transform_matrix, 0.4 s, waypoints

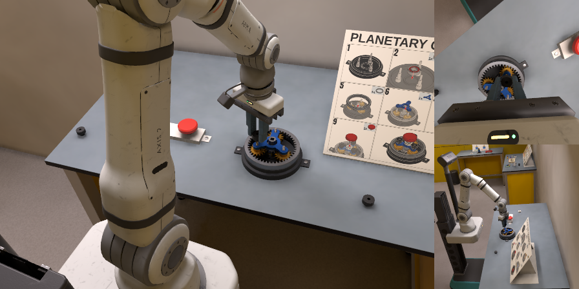R 441 -61 93, 0 0 -100, 40 92 0, 23. Camera -187 -273 710, 64 33 -70, 39 -92 -7
matrix: -0.916 0.400 -0.002 0.441 0.400 0.916 0.002 -0.061 0.002 0.001 -1.000 0.093; gripper: 0.023

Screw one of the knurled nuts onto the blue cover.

matrix: -0.918 0.396 -0.002 0.441 0.396 0.918 0.002 -0.061 0.003 0.001 -1.000 0.091; gripper: 0.012
